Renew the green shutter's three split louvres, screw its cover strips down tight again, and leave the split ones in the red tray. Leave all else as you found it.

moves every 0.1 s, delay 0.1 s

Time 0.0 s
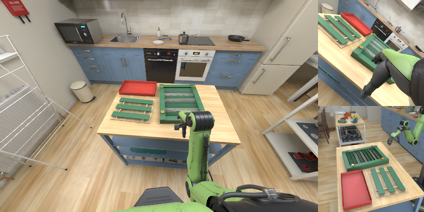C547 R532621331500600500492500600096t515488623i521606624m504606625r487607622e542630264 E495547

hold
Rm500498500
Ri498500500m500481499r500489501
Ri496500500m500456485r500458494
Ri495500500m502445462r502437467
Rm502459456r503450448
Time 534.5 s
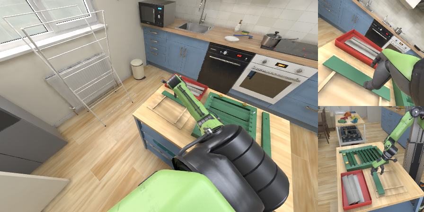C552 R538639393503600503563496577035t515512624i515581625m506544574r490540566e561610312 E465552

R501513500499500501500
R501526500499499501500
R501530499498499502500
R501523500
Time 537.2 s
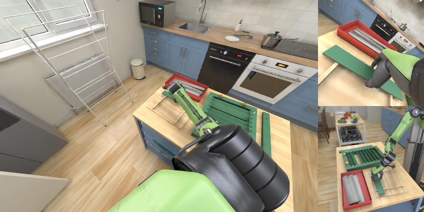C552 R538654393500600500562500578026t515519624i515575625m506544565r490541558e560613309 E465552

Rm500501498r500501499
hold
hold
R499497499
R499493499
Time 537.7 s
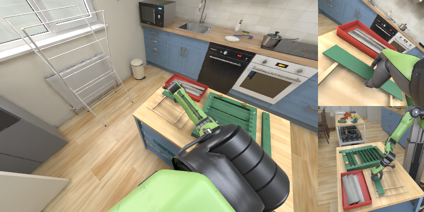C552 R538654393500600500563500578026t515519624i515575625m506545563r490542556e560612309 E465552

R499487500501500499500
R500482500502500499500
R500475499502500498500
R499471499502500498500
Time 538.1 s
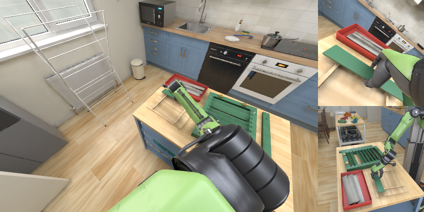C552 R538647393502600502563497578026t515519624i515575625m506545563r490542556e561611310 E465552

R499479500
hold
hold
R500500500
R500499500
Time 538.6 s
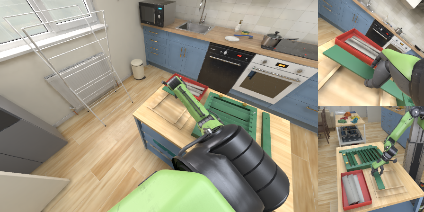C552 R538641393503600503563496578026t515519624i515575625m506545563r490542556e562610311 E465552

R500496500
R499492500500501500500
R499488500500502500500
R500487500
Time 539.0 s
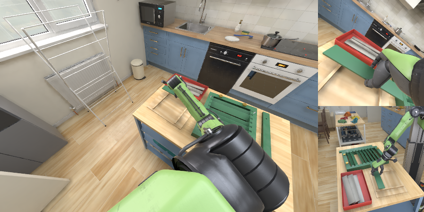C552 R538639393503600503564496577026t515519624i515575625m506545563r490542556e561609312 E465552

R500490500
hold
R500499500500500500500
hold
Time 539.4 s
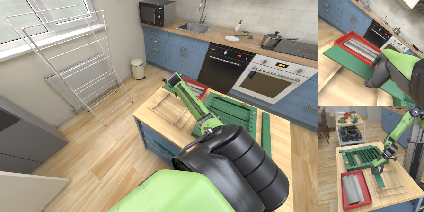C552 R538636393503600503564495577026t515519624i515575625m506545563r490542556e561609313 E465552

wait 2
B500500497
B500500491
B500500481
B500500471
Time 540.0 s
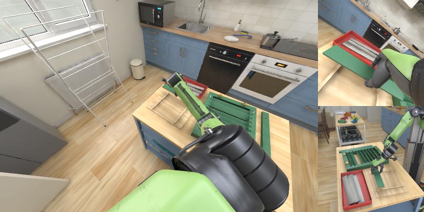C552 R538636393503600503564495577026t515519624i515575625m506545563r490542556e562609312 E465552

R501500499 B500500462
B500500453
R501500499 B500500445
B500500437
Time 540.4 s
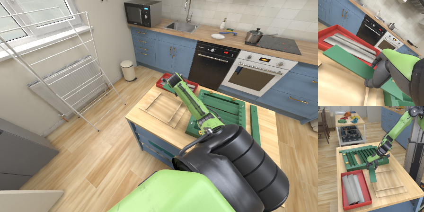C552 R538636393504600503564495577026t515519624i515575625m506545563r490542556e564609311 E465552

B500500431
R501499500500501500500 B500500426
B500500422
R500499500500500500500 B500500419
